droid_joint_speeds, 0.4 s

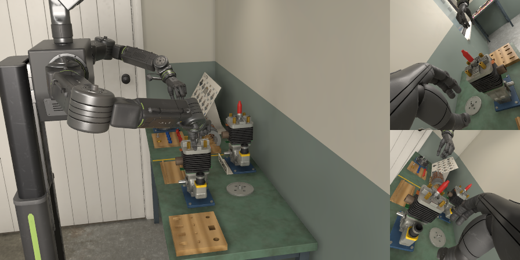R joints 89 78 -104 113 132 -36 -62, 452 -221 312, 11 29 -95, 35 88 31, 45, tips 13 10 104, 20 67 105, 6 68 105, -8 34 55, -18 33 50. L joints 81 80 -95 113 130 -37 -62, 450 230 312, 12 -29 -95, -36 88 -31, 32, tips 13 -17 104, 20 -62 105, 5 -61 105, -9 -34 56, -18 -33 50. Torso joints 851. Base. Camera 248 -1393 776, 16 93 -34, 98 -17 -2

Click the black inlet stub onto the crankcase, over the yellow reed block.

done
